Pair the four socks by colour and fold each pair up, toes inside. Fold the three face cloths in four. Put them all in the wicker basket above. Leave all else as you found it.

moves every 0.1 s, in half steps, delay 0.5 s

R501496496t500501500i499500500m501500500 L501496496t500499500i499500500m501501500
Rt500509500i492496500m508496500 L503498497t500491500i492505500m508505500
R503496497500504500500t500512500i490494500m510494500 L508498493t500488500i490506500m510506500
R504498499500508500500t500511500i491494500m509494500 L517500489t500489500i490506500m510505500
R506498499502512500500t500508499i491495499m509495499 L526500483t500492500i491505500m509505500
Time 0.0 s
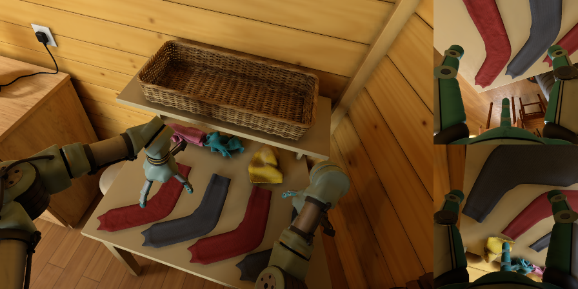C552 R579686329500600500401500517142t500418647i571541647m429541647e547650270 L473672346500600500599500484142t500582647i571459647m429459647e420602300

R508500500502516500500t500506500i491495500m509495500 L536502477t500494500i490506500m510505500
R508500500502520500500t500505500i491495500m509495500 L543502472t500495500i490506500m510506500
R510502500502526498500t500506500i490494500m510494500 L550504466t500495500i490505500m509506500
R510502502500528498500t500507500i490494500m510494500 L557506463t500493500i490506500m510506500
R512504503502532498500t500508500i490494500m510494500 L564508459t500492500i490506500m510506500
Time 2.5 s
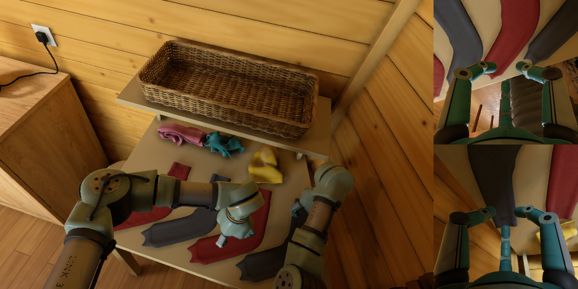C552 R589693335504600502450500586038t500472646i523513646m477513646e558650271 L526683314500600500599500484040t500529647i524486646m476486647e457614305

R506514501 L533534470500484498500
R504516501500502500500 L533534470500484498500
R504516501 L531534472498484498500
R504516501 L528532473498484498500
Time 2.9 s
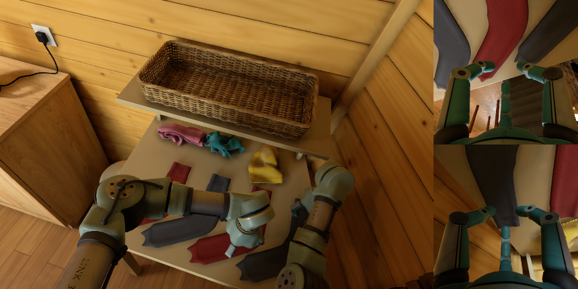C552 R591695336504600502452500588041t500471646i525514646m475514646e559650272 L532687309500600500599500487044t500530647i526485646m474485647e463618304

R504514501 L526532475498482498500
R504514501 L523528476500482498500
R504512499 L521526478500484498500
R504510499 L518522481500486498500
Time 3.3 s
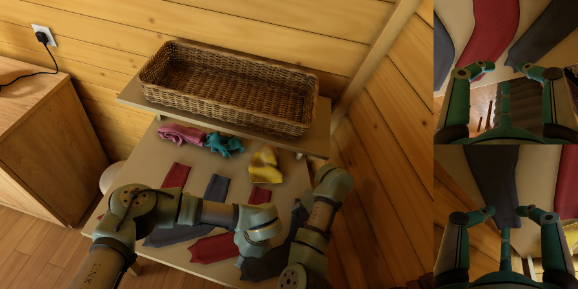C552 R592698337504600502452500588041t500471646i525514646m475514646e560649272 L538693304501600500600499496044t500530647i526485647m474485647e468623302

R502508498 L516520485500488498500
R502506498 L513514488500490500500
R500504498 L508510491
L504506493500496500500
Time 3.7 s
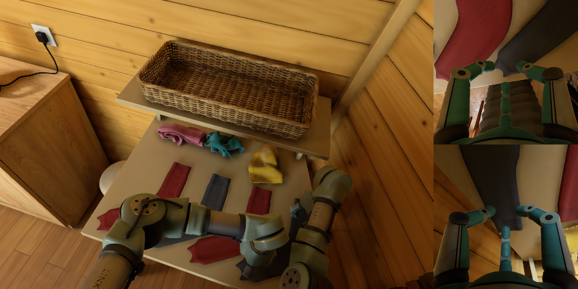C552 R592701338504600502453500588041t500471646i525514646m475514646e561649272 L543699301502600499600498505044t500530647i526485647m474485647e472628299

hold
hold
hold
L498496500
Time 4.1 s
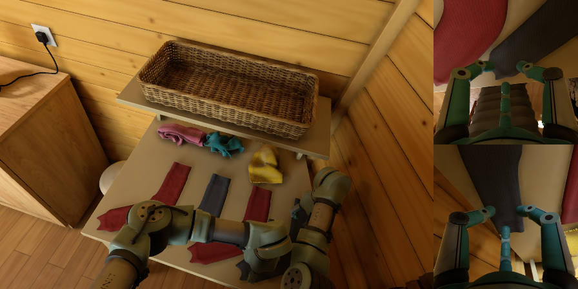C552 R593703338504600502453500588041t500471646i525514646m475514646e562649272 L546703298503600499599497513044t500530647i526485647m474485647e475632297

hold
R497494495
R497492493 L496494499
L497494497
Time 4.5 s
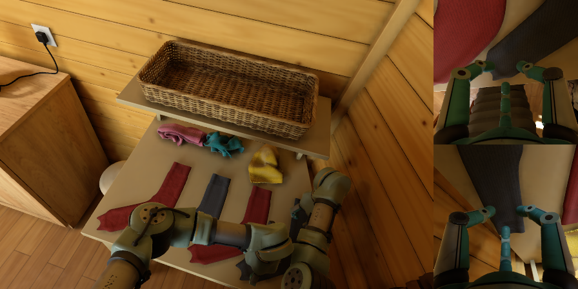C552 R593704338504600502453500588041t500471646i525514646m475514646e562649272 L547704297503600499599497515044t500530647i526485647m474485647e476633297

hold
L498496498
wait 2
R498498498 L498500498
R498502498 L498502498
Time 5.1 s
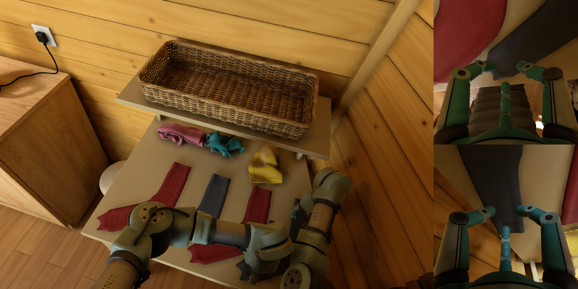C552 R593703338504600502453500588041t500471646i525514646m475514646e562649272 L546703298503600499599497515044t500530647i526485647m474485647e475632297

R498506498 L498508498
R498510498 L498512500
R498514498 L498516500
R498518498 L500518500
R501520496 L500518500e503520488
R501520496 L500520500
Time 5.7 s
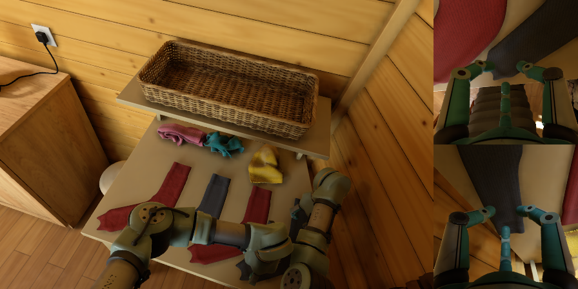C552 R593704338504600502453500588041t500471646i525514646m475514646e562649272 L546704297503600499599497515044t500530647i526485647m474485647e475633297

R501518496 L498518500
R498514498 L498516500
R498510498 L498512500
R498506498 L498508498
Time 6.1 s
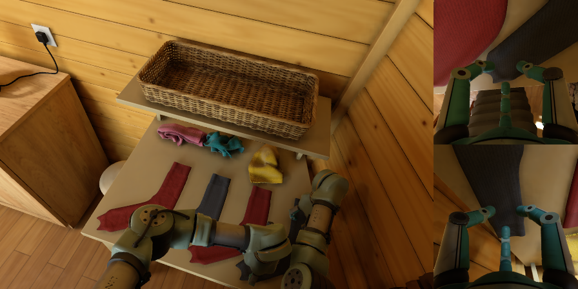C552 R593707338504600502453500588041t500471646i525514646m475514646e562650272 L546707298503600499599497515044t500530647i526485647m474485647e476634296

R498502498 L498504498
hold
Ri501502501
hold
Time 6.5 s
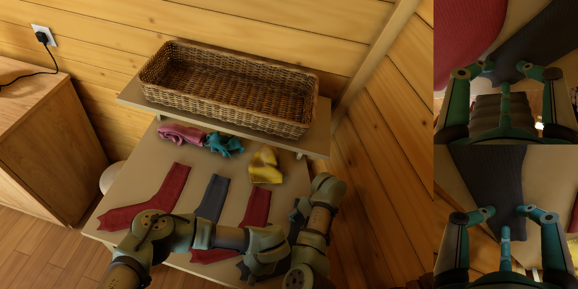C552 R594710338504600502453500588041t500471646i525514646m475514646e563650272 L546710298503600499599497515044t500530647i526485647m474485647e476637295

Lm499500500
hold
Rt500504500i497499501m504498500 Lt500495500i496502500m504503500
hold
Rt500504500i496499500m504498500 Lt500495500
